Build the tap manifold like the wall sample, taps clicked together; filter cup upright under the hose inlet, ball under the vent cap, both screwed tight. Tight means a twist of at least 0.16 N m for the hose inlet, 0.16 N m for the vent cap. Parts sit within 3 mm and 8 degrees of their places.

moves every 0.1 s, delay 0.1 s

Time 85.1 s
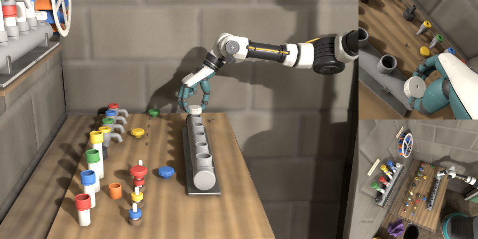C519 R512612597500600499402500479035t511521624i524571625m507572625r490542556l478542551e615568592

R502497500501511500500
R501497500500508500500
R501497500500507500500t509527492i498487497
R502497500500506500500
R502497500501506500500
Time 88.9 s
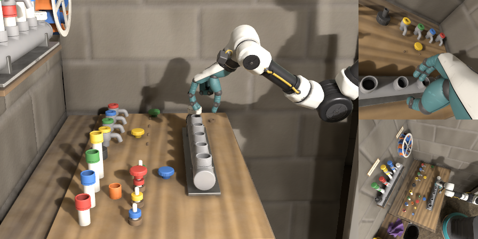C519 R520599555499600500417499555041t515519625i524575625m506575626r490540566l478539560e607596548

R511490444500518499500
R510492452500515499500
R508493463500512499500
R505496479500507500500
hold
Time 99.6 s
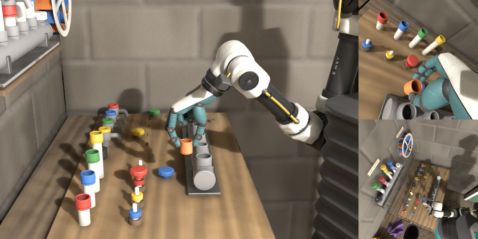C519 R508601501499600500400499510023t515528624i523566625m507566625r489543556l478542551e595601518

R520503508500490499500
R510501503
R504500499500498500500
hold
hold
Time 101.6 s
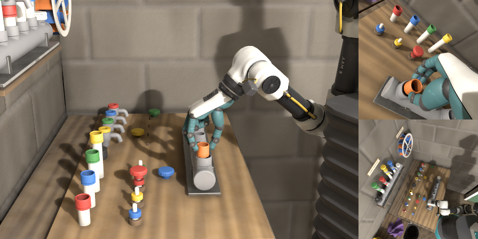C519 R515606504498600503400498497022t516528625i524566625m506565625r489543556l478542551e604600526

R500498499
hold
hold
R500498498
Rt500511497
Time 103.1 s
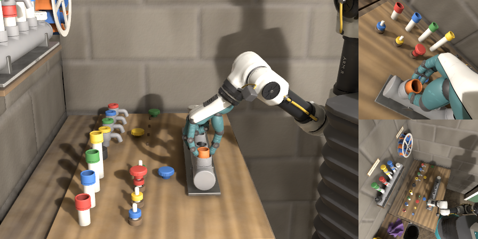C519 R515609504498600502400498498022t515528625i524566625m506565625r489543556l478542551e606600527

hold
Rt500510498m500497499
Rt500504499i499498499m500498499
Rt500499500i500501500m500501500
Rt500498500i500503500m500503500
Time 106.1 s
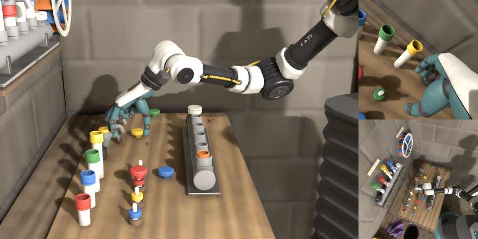C519 R463608534500600500400500493064t515507625i524586625m506587625r490540566l479539559e563577556

R455513526500498501500
R460517527500498501500
R466518527501498501500
R476517523
R486513517
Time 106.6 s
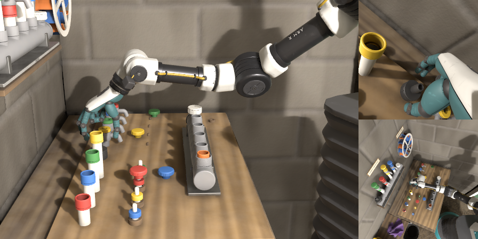C519 R444616548500600499400500491064t515507625i524586625m506587625r490540566l479539559e549572546

R495507508501499500500
hold
hold
hold
hold
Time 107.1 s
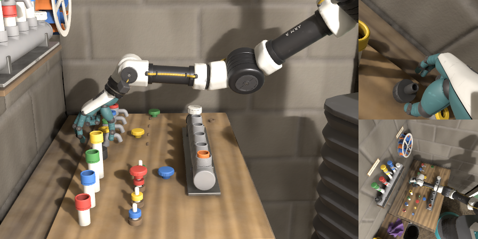C519 R441619551500600500401500490064t515507625i524586625m506587625r490540566l479539559e544568543

hold
R503498499
hold
hold
hold
R502501498500500501500
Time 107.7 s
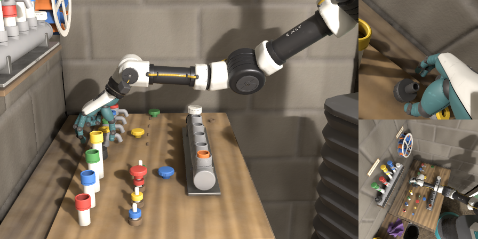C519 R441619551500600500401500490064t515507625i524586625m506587625r490540566l479539559e545569543

R502507498
R503513498
R502515499
R502515499
R501513499t500506500i500494500m500494500
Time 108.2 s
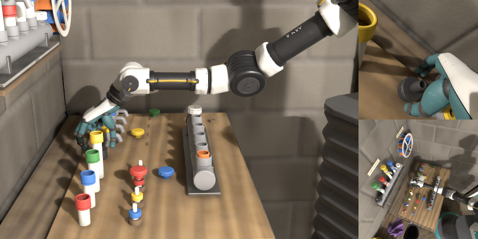C519 R442626551500600500401500490064t515507625i524586625m506587625r490540566l479539559e545570541

R502509500t500512500i500488500m500488500
R502504500t500512500i500488500m500488500
Rt500511500i500488500m500488500
Rt500501500i500499500m500499500
Rt501508499i499498500m500498499r500501499l500500499
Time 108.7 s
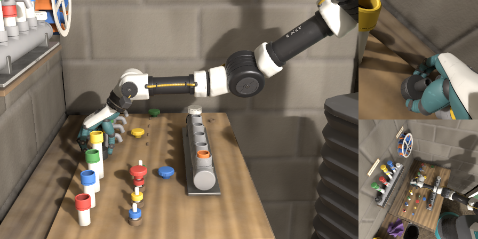C519 R442629551500600500401500490045t515514625i524575626m507575626r490540566l479539559e544570540

R502499499t501516497i499496499m500496498r500500497l500500497
Rt501518497i499493499m500493498l501500497
Rt501519496i499489498m499490497r500500497
R502497499t501518497r500500497l501501498
R502495499l500500498
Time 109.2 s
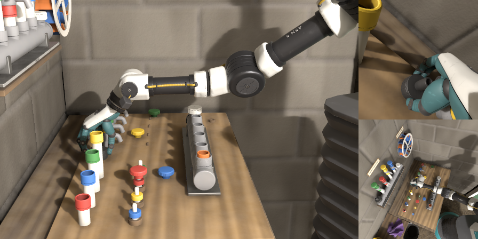C519 R442629551500600500401500490044t515517624i523576625m506576625r490540562l479539556e544570540

R502492499500499500500m500490498r500500497l500500498
R508487496500497500500l500500498
R516483491500494501500r500501497l500501498
R529484484500490501500
R537487479500486500500
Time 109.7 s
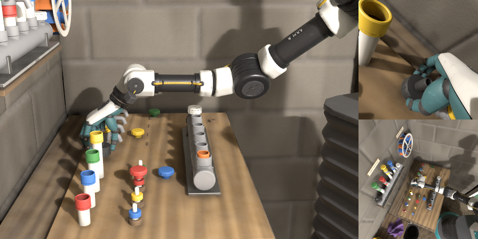C519 R447624547499600500402499482044t515516625i523575625m506576625r490541558l479540553e552574547

R536491480500487499500r500501499l500501498
R527493484499490500500
R515496491499494500500
R506497496r499501499
hold
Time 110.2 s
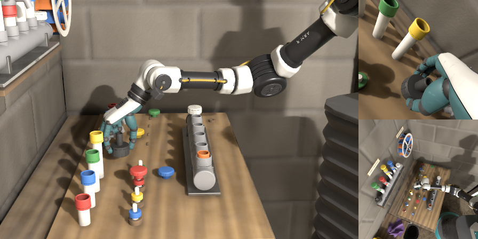C519 R459622541499600500406499467044t515516625i523575625m506576625r490542557l478541551e562575557

hold
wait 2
R501498500
R500498500
hold
hold
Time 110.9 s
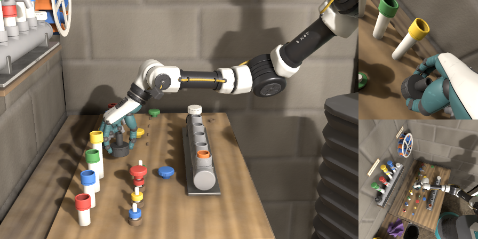C519 R458622541499600500406499467044t515516625i523575625m506576625r490542556l478541551e561575557

hold
R502495500
R501488500e499490500
R501479499e499481499
R500472499e499475498
R502473499e499475499
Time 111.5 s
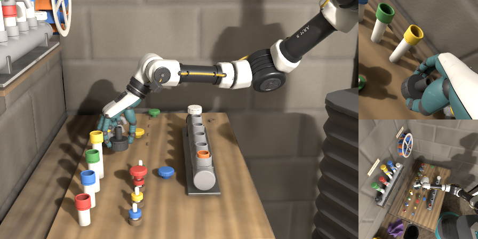C519 R458614541499600500406499467044t515516625i523575625m506576625r490542556l478541551e561569557

R502474499t500518497r500501499e499476499
R501478499e499477498
R501487500e499483496
hold
hold
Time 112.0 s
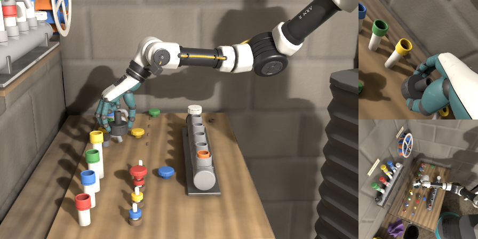C519 R458606541499600500406499467044t515516625i523575625m506576625r490543556l478541551e561559556

hold
hold
hold
R511495493500497500500
R522494485500493500500
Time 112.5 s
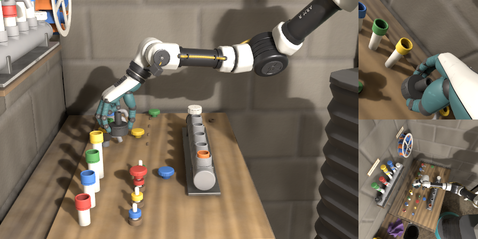C519 R459606540499600500406499466044t515516625i523575625m506576625r490543556l478541551e562560557

R534492478500488500500
R542490473500485500500
R546489470500483500500
R547490469500483499500
R547490469500483499500
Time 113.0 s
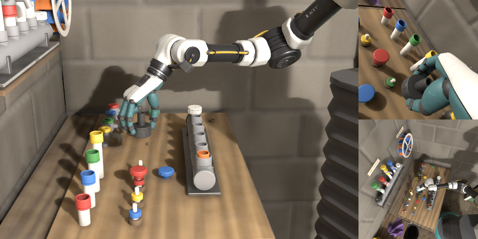C519 R480602527499600500418499443044t515516625i523575625m506576625r490543556l478541551e574556570

R547491468500483499500
R547492468499482499500
R546494468499482499500
R546498468500482499500
R544502469500483500500
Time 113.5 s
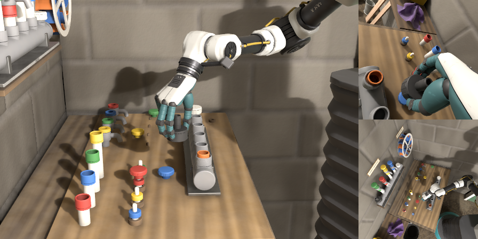C519 R504600511500600500439500421044t515516625i523575625m506576625r490543556l478541551e582550578

R535504475500486500500
R525504482500490500500
R514503490500495499500
hold
R500499498
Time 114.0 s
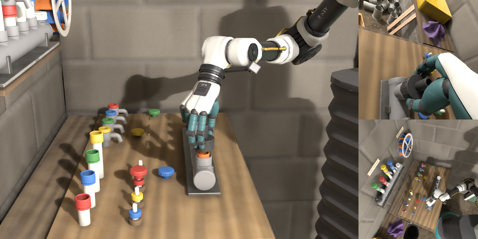C519 R515602504500600500452500412044t515516625i523575625m506576625r490543556l478541551e588556575

hold
hold
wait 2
R499499498
R499500497
hold
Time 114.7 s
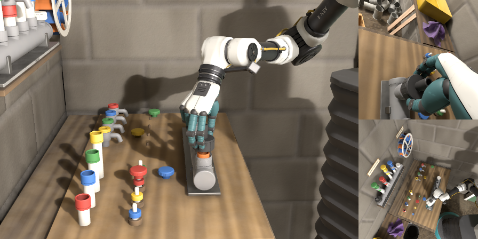C519 R515602504500600500452500413044t515516625i523575625m506576625r490543556l478541551e588557575

hold
hold
R500499499
R501501499499500499500
R501503499499500498500
R501504499
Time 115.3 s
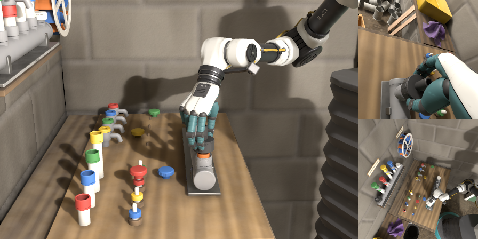C519 R515603504501600499451500413044t515516625i523575625m506576625r490543556l478541551e588558574

R500504498
R500504498
R500504499
R500504499
R500504499
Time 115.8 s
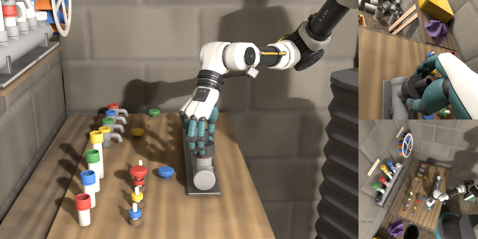C519 R515606504502600499451500413044t515516625i523575625m506576625r490543556l478541551e589560572

R500504498t502518497
R500504498
R500504498
R500503499
hold
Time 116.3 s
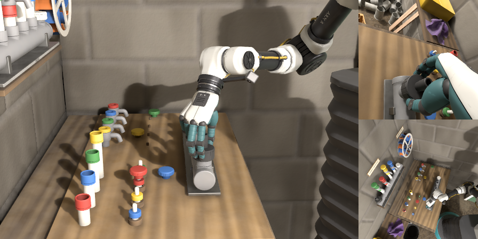C519 R515608503502600499452500413044t515516625i524575625m506575625r490543556l478541551e590562570

R500499499
hold
hold
hold
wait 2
R501499499501518501500t501521496
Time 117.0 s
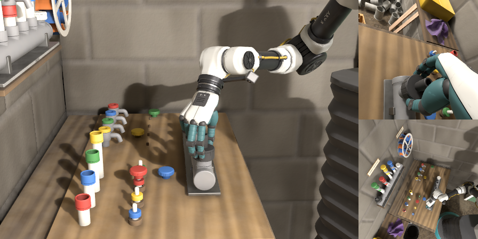C519 R515608503502600499452500413044t515516625i524575625m506575625r490543556l478541551e590562570

R501499499502536501500t501522496i499490498m500490498
R501499499501547501500
R501499499501549501500i499489498
R501499499501550500500
R501500499501547500500t502517497i499491499m500491498
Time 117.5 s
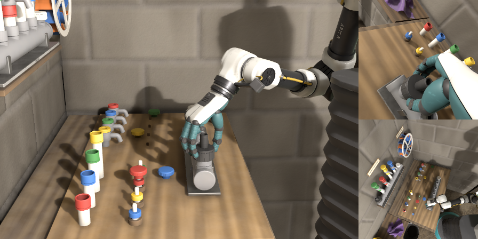C519 R515608503500600499405500470044t514517625i524575625m506576626r490543556l478541551e608581543

R501499499501531500500t501506499i499496499m500496499
R501499499501513499500t500499500i500501500m500501500
R500499500501503499500t501496500i500503500m500502500
Rt501495500i500504500m500504500
Rt501493500i499508500m500507500r500499502l501498502
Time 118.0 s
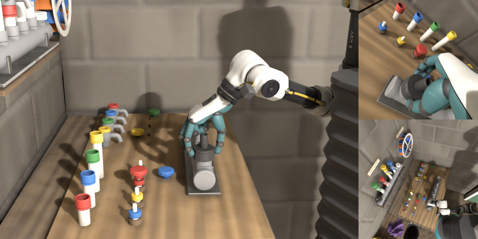C519 R515608504500600500400500497049t514514625i524578626m506579626r490543556l478541551e611584529

Rt501496500r500498506l501498505
Ri500503500m500503500r500499505l500499504
Rr500499503l500501504
R500499499r500498503l500500504
R500499499500498500500m500499499r500498504l501499504
